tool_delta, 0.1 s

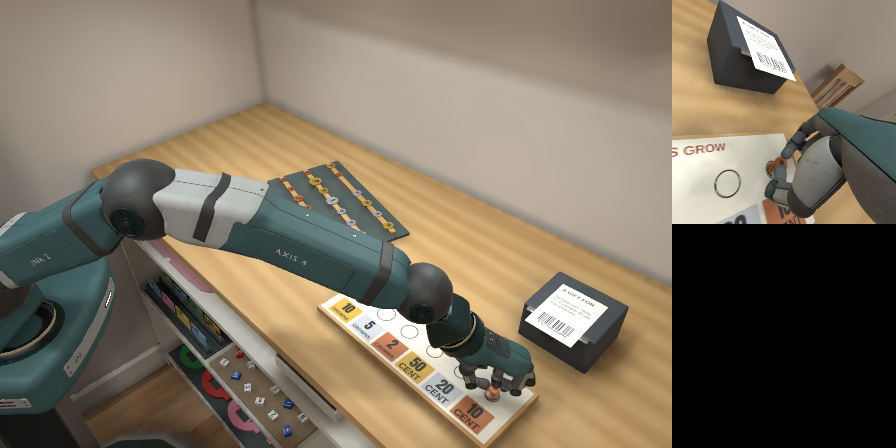R 196 666 461, 0 100 0, 99 0 -16, 5, tips 18 32 107, 18 60 108, 6 45 63. Camera 694, -3 60 80, 100 6 0

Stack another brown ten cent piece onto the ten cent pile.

R500499507500500500495t500506497i501493497m500500500
